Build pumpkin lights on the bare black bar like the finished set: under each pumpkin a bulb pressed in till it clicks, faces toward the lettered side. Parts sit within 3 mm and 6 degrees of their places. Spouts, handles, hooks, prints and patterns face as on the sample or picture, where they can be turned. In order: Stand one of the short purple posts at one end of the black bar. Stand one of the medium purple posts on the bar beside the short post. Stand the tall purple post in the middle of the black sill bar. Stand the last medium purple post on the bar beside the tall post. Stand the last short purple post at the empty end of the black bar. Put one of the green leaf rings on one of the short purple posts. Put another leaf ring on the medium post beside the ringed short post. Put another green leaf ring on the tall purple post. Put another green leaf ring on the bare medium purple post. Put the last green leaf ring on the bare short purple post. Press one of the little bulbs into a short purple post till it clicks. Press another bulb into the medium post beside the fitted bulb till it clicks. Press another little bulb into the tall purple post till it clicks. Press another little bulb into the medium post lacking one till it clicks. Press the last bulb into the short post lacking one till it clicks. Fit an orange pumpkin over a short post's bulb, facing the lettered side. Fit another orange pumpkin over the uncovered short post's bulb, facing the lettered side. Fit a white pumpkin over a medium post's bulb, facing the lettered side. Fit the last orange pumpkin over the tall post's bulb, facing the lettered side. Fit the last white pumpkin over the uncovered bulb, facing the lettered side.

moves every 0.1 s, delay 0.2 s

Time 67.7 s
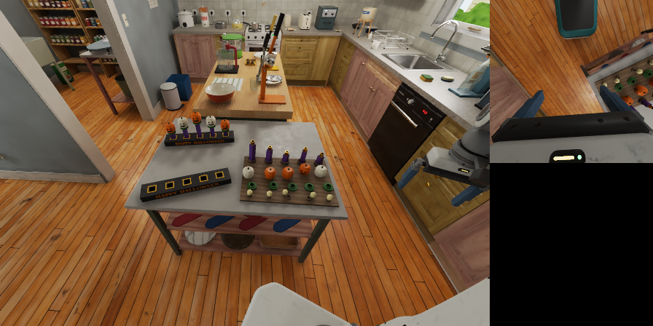C544 R622605323500600500412500547110e563518257

hold
B502500503
B506500513
B511500527
B517501544
R499500501 B523501561
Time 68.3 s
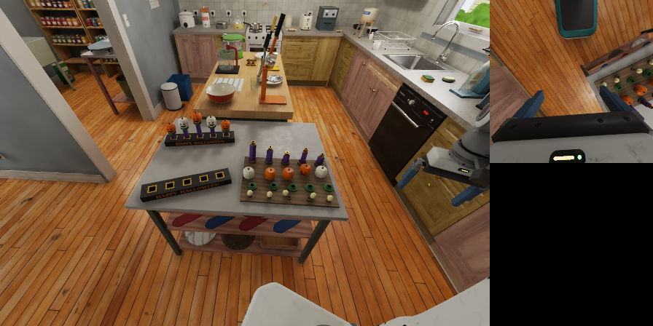C544 R622605323500600500412500547110e563518257

R499500501 B528502575
R499500502 B532503589
B535504600
B537505608
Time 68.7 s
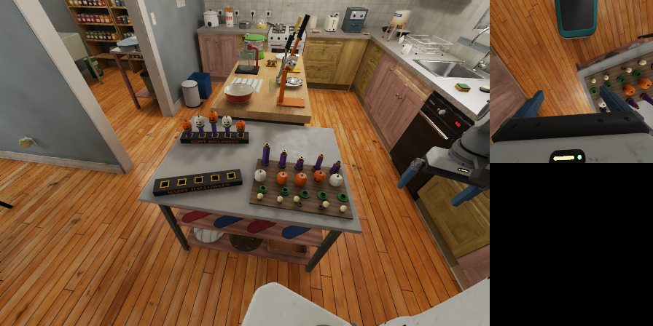C544 R622605323500600500412500548110e563518255

R499500500500499500500 B539507612
B538509611
B535508604
B532511591
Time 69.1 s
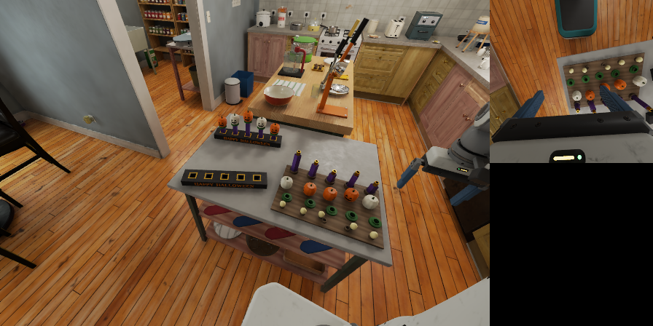C544 R622605323500600500412500547110e563517256

B532516567
B525514555
R502500496 B518513542
R502498493501501500500 B514518520
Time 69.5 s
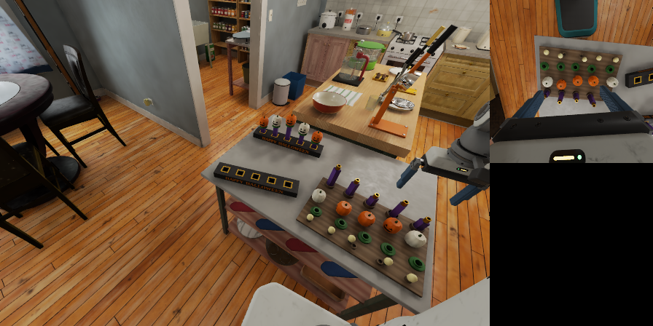C544 R622605323500600499412500547110e564517255

B508519508
R500500501
hold
hold
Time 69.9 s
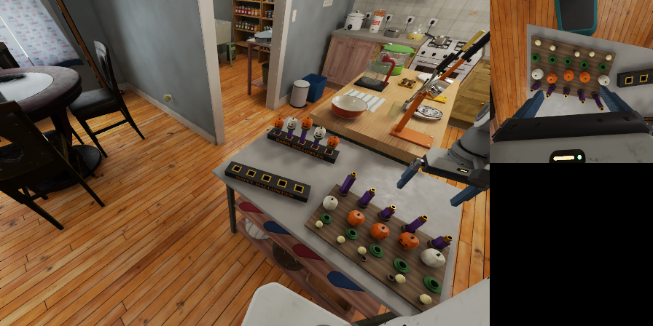C544 R622605323500600500412500547110e563518257

hold
hold
hold
hold
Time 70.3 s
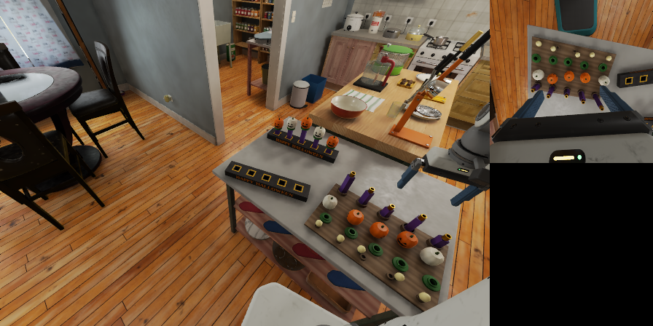C544 R622605323500600500412500547110e563518257

R500500500
hold
hold
R501493501 B500500500
R503489503500499500460
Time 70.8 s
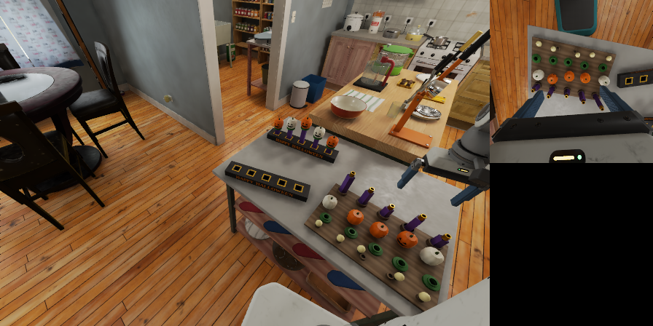C544 R622605323500600500412500547110e563518257

R508494508500496500460
R515507516500492500460
R521525524500487500460
R522534523500484500460
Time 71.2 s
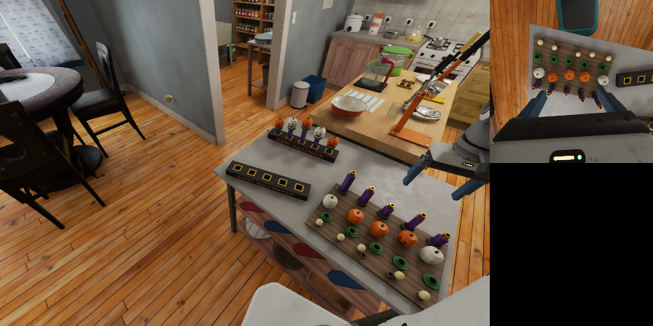C544 R626605328500600500409500540085e566519260

R522540522500483500460
R522544523500484500468
R522545523500485500500
R520545521501485499500
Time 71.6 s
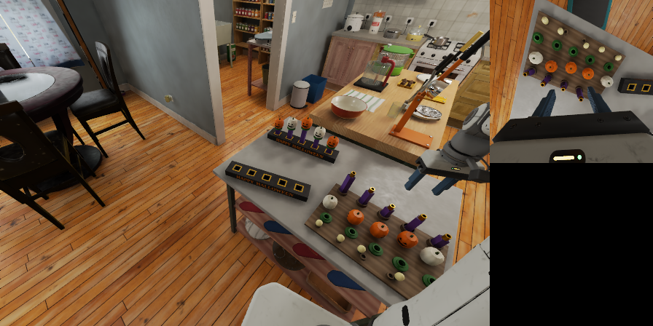C544 R634619336499600500402500521053e577525272

R520545521501485499500
R519546520500485500500
R518546520500486500500
R517546518501488500500
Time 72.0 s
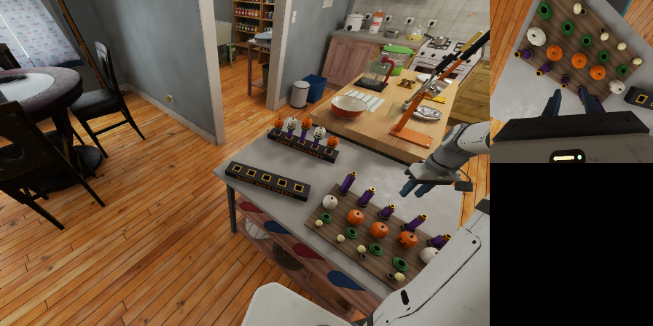C544 R643638345500600500400500499039e588534285

R513543514501492499500
R509539510
R505529506500499500500
R501519502
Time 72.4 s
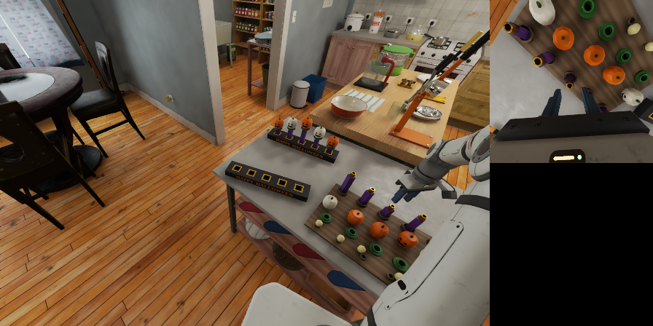C544 R648656351500600500401500487039e596545294

R500508499
hold
hold
hold
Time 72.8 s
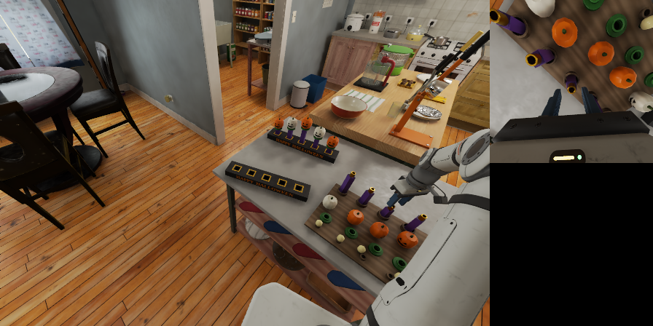C544 R649661351499600500401499487039e598547296

R500507500500501499500
R499514500500502499500
R499523500500502500500
R500527500
R500524500
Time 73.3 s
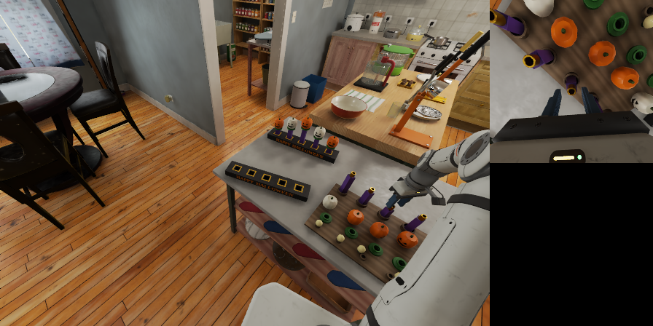C544 R649664351500600500401500489039e599549297

R500517500
R500508500
hold
hold
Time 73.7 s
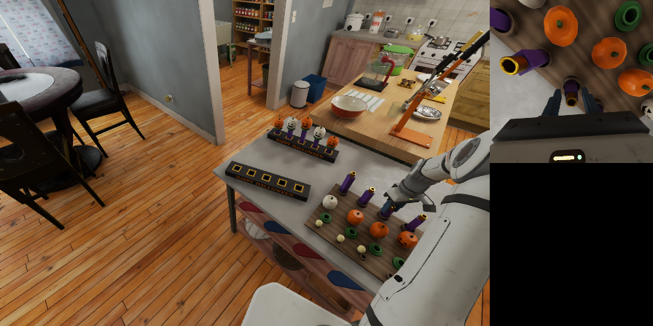C544 R649673351500600500401500489039e602553300

R500499500500500500461
hold
hold
hold
hold
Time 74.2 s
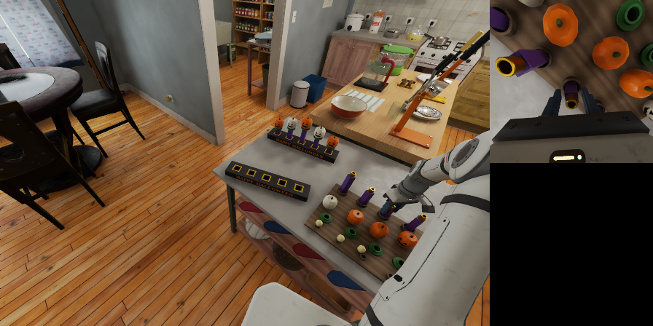C544 R649673351500600500401500489032e602553300

hold
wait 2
R500492500
R499481500
R498465500
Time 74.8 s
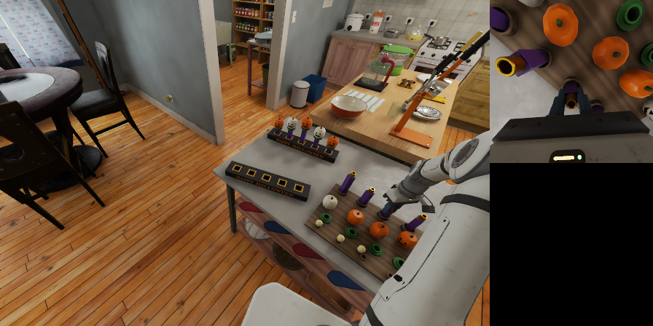C544 R649673351500600500401500489023e601553299

R495454501
R488449505
R478450509500501500500
R466458514500502500500
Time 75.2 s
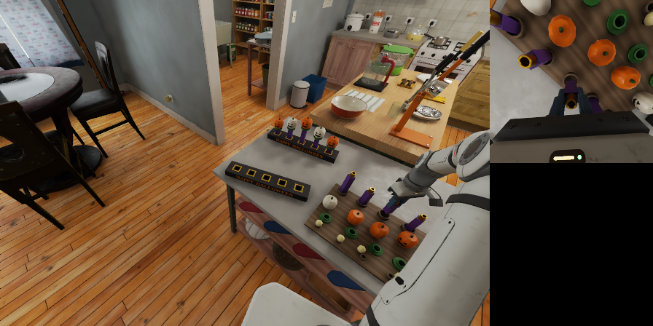C544 R647659352500600500401500489023e596545295

R456468518500503500500
R449482521500504500500
R446492522500506501500
R446499522500506501500
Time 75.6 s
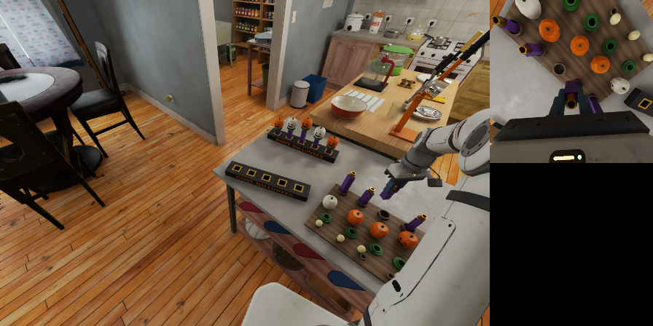C544 R633643358501600500400501492023e584537293

R446502522500506500500
R445504522500506500500
R445505523500506500500
R446505523500506501500
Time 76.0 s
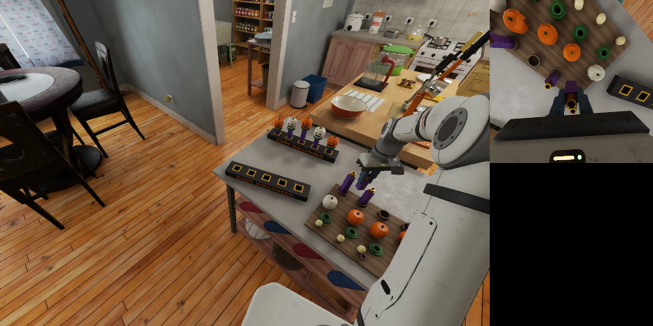C544 R611643367501600500400501501023e574536296

R446505522500506501500
R445505522501506501500
R445505522501505500500
R445505522500505500500
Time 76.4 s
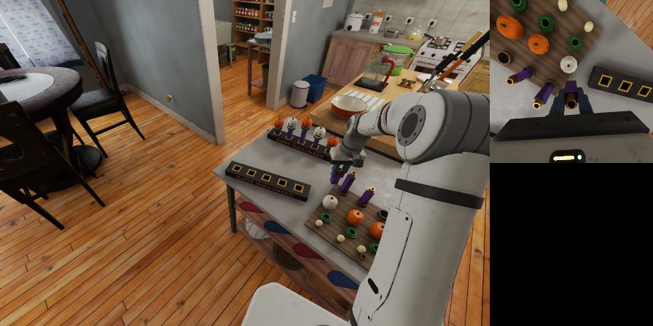C544 R586645378500600500401500511023e565537302

R446505522500506500500
R446505522500506501500
R446505522500506501500
R445505522500506500500
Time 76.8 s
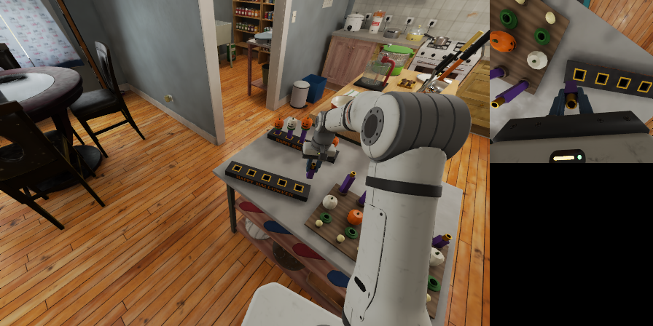C544 R566647386501600500402501518023e555541308

R445505522501506500500
R445505522501506500500
R446504522501506501500
R446505523500505501500
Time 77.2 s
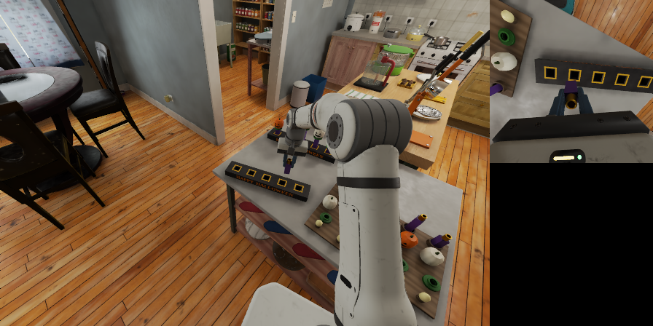C544 R544649396501600500403501526023e545548315

R446505522500505500500
R445506522500506500500
R445506522501506500500
R446509522501505501500
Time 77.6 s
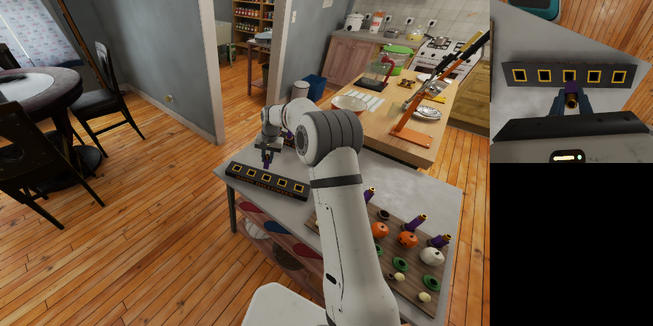C544 R522651405501600500406501534023e534558322

R448513521500504501500
R454519519500503501500
R463524515500502500500
R479523509
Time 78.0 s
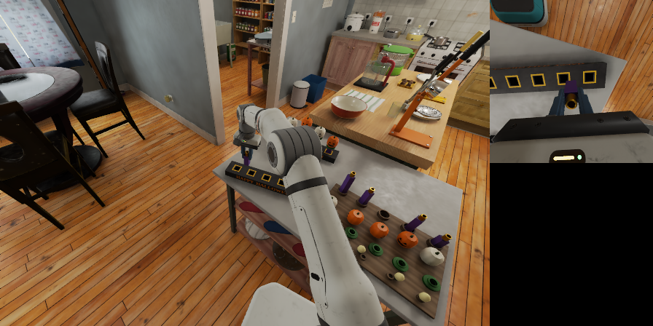C544 R500655414500600500408500540023e523575329

R493518503
R500509500
hold
hold
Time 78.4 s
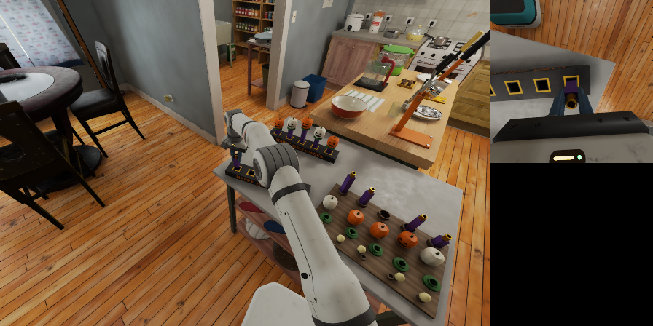C544 R493664418500600500409501541023e519584331

R500503501500500501500
R500508501
R500512501
R500512500
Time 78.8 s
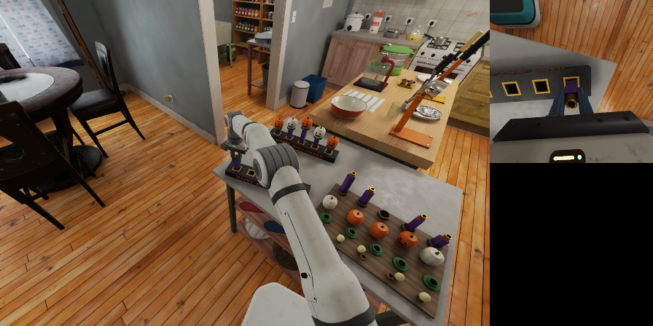C544 R492666418499600500409500541023e520585332

R501514499
R500517499
R500519499
R500517499
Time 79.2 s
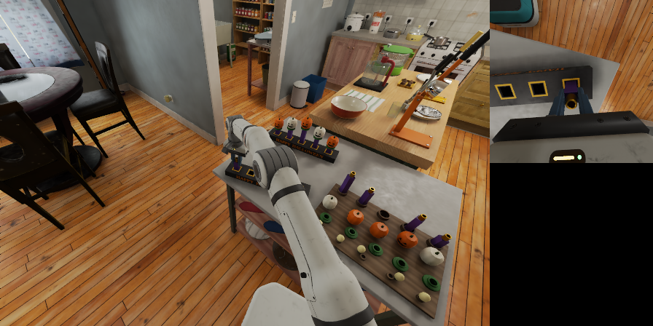C544 R492671418499600501409499541023e519587333

hold
hold
R500506499499500500512
R500502499
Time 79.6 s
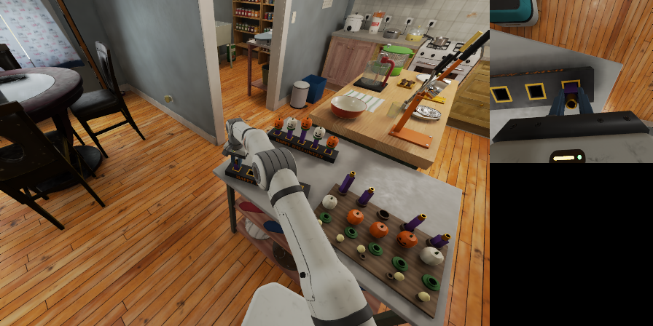C544 R492673419499600500409499541022e519589333

R500500499
hold
hold
hold
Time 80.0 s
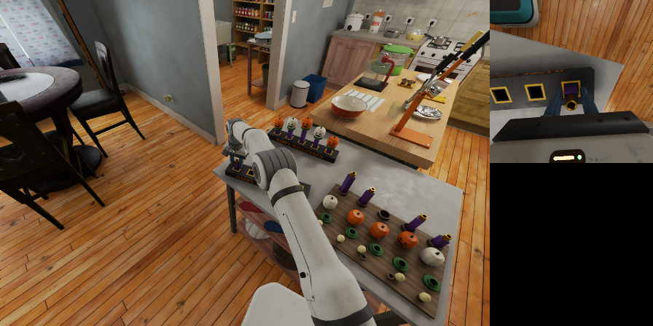C544 R492673418499600500409500541035e519588333

R500492500
R501482499
R503470499
R507465497500500500504
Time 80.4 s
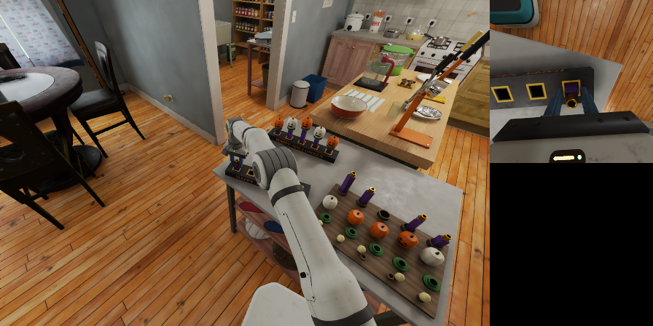C544 R493670418499600500409500541035e520586332

R522468492
R539475486
R551482483500501500500
R553487482500502500500
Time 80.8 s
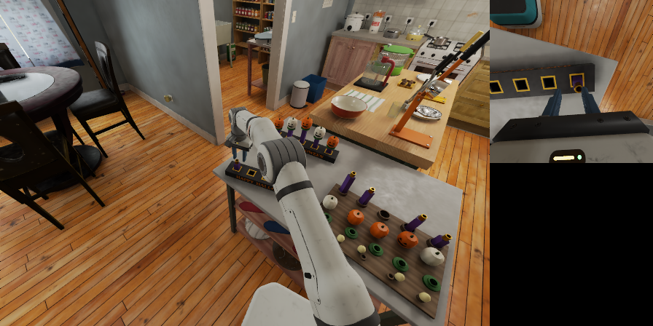C544 R501657415499600500409500541039e525573328

R553491481
R554493481500502500500
R555494481
R555495481500502499500
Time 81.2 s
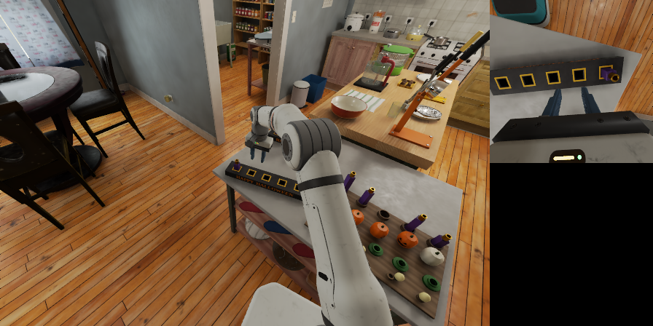C544 R526653406499600500410499544039e536558322

R555495481
R554495481499502500500
R554495480499502500500
R555495481
